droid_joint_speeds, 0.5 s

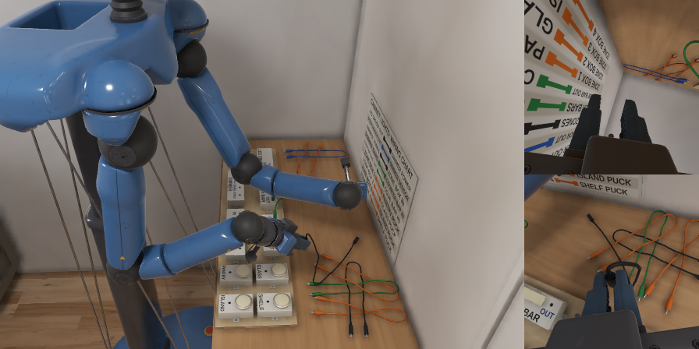R joints -11 -16 133 23 -72 -27, 442 -60 198, 58 49 -65, 64 -77 0, 10. L joints -21 25 75 -62 -104 -85, 590 225 187, 16 85 -50, -98 11 -14, 25. Torso joints 788. Base. Camera 437 -912 1059, -10 80 -60, 99 13 1

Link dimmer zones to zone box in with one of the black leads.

[0.00, 0.00, 0.00, 0.00, 0.00, 0.00, 1.00, -0.06, 0.01, -0.09, 0.15, 0.06, -0.04, 0.73, 0.000, 0.000, 0.000, 0.002]
